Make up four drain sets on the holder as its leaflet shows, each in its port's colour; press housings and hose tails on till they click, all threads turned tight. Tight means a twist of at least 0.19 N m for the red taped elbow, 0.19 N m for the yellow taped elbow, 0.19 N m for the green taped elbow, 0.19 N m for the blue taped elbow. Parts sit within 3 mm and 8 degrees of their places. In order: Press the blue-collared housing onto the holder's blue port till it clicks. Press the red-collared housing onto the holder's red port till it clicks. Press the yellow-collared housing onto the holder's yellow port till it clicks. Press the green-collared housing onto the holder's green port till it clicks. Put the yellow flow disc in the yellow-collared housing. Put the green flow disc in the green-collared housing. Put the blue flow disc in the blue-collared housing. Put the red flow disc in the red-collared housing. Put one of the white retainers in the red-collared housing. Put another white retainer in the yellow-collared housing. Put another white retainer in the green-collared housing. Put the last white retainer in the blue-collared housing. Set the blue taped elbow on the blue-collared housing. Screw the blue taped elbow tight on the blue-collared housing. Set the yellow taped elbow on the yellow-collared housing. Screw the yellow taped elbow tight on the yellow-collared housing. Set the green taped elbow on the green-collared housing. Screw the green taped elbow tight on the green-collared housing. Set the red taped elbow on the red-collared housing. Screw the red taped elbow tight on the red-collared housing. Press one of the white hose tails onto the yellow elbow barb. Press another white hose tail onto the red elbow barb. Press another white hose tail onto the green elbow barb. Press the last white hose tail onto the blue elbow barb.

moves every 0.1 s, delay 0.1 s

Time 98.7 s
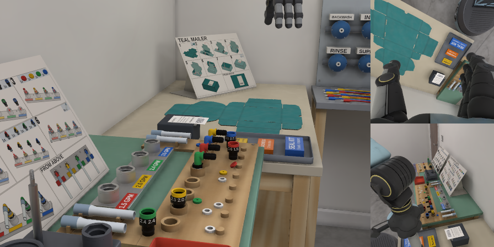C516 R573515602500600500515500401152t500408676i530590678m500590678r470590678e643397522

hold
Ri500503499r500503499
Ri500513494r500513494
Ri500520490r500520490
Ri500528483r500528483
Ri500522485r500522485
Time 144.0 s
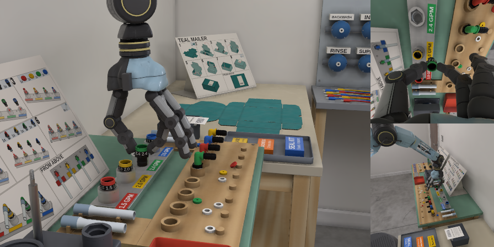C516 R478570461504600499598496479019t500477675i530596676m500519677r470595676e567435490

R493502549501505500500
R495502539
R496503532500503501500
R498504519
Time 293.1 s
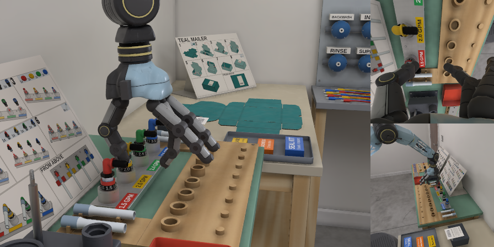C516 R482570440506600499597494476059t500457676i530625657m500539678r470624657e565434479

R499499505t500508499
R499491504t500504499
R499483502t500498500
R501476495t500493501
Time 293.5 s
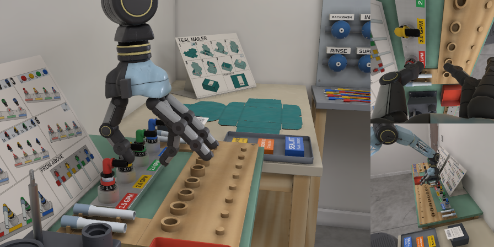C516 R482569442507600499597493478048t500468674i530625657m500539678r470624657e565434480

R503476487t500492501
R504484481t500493501
R504493482
R503500488
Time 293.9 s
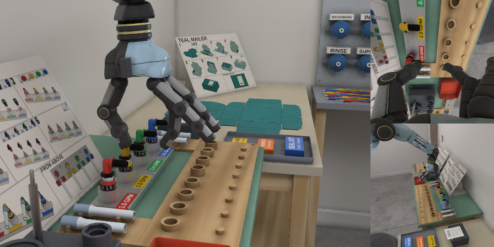C516 R482560438506600499597494478055t500461675i530625657m500539678r470624657e568429479

R501500495
hold
hold
Rt500497502i500499502m500503501r500499502
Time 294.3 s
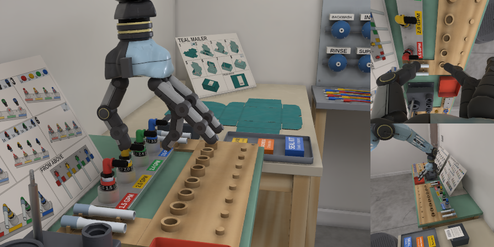C516 R483560435507600499597493478057t500459676i530625657m500539678r470624657e568429477

Rt500484505i500491508m500515504r500491508
Rt500466505i500478516m500527504r500478516
Rt500456500i500476517m500542500r500476517
Ri500476512m500537496r500476512
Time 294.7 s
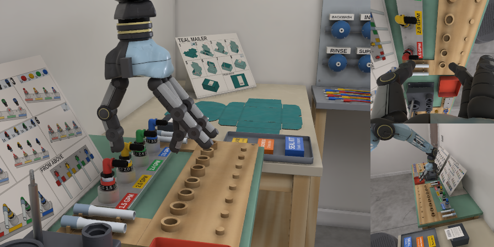C516 R483560435507600499597493478112t500430681i530603673m500566683r470604673e568429477

Ri500488505r500488505
Rt500487496m500510497
Rt500493497i500499500r500499500
Rt500496498
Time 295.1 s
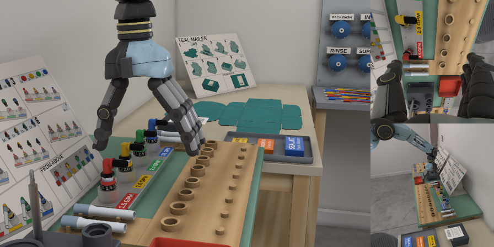C516 R483560435507600499597493478152t500409677i530591678m500589678r470591678e568429477

Rt500503499i500496500m500497500r500496500
R500500499500502500500t500506500i500493500m500493500r500492500
R499500497500504501500t500509500i500490500m500490500r500490500
R497500496500507501500t500510499i500490499m500490499r500490499
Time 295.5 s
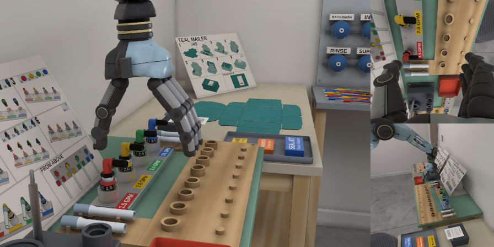C516 R483560435507600498597493477148t500413677i530585679m500584679r470585679e568429477

R497500495500509501500t500509499i500490499m500490499r500490499
R496500495500510501500t500508499i500490499m500490499r500490499
R497500494501510501500t500507500i500490500m500490500r500490500
R496500494501511502500t500507500i500489500m500489500r500490500
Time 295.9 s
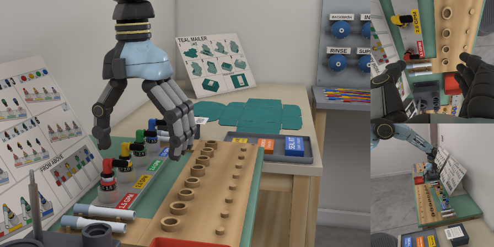C516 R482560433505600498593495465124t500423676i530572678m500571678r470571678e567428475

R496500493501511502500t500507500i500489500m500489500r500489500
R496500494501511502500t500508499i500489500m500488500r500489500
R496500494501511501500t500508499i500489500m500489500r500488500
R496501494501512501500t500509499i500488500m500488500r500488500
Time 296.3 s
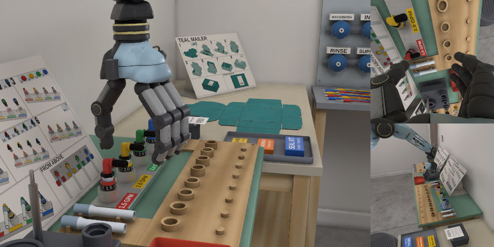C516 R480560430502600499587498450102t500432676i530559678m500558678r470559678e567427471

R496501493501512501500t500509500i500488500m500488500r500488500
R496500494501511502500t500510500i500488500m500488500r500489500
R496500494501511502500t500511500i500489500m500489500r500489500
R496500494501511501500t500511500i500488500m500489500r500488500
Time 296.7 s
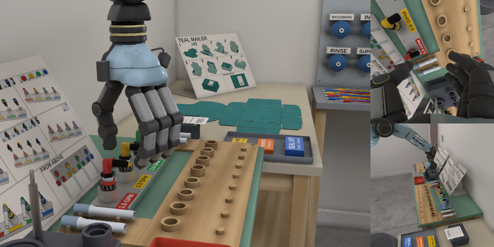C516 R478561428500600500577500437078t500442676i530544678m500544678r470545678e567427467

R496501494501511501500t500510500i500488500m500488500r500488500
R496500494501511501500t500511500i500488500m500489500r500488500
R496500494501511501500t500511500i500488500m500489500r500489500
R496500493501512501500t500512500i500490500m500490500r500489500
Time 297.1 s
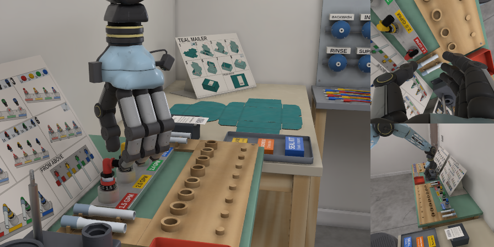C516 R477561425499600501566502425053t500454676i530530678m500530678r470531678e566427462

R496501493501511501500t500512500i500495500m500496500r500495500
R496501494501511501500t500512500i500496500m500496500r500496500
R496500494501511501500t500512500
R496500494502512501500t500508500i500499500m500501500r500500501
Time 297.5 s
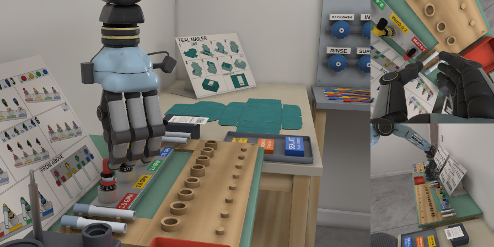C516 R475561423498600503553503415033t500467676i530523678m500523678r470523678e566427457

R496500494502512501500t500502500i500498500m500498500r500497500
R496500493502511501500t500501500i500499500m500499500r500499500
R496501494501511501500t500503500
R495501493501511501500i500499500r500499500
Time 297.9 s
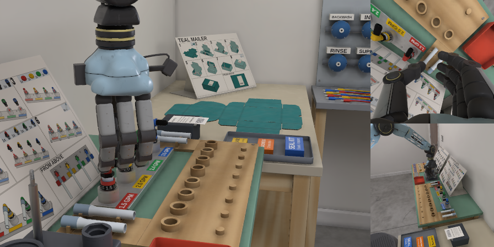C516 R473561420497600505539506408026t500472676i530521678m500522678r470521678e565428452

R496500494502511500500t500507498i500497499m500497499r500497499
R496500494502511500500t500502500i500501500m500500501r500501500
R496500493502511500500m500501500r500501500
R495500494502512501500
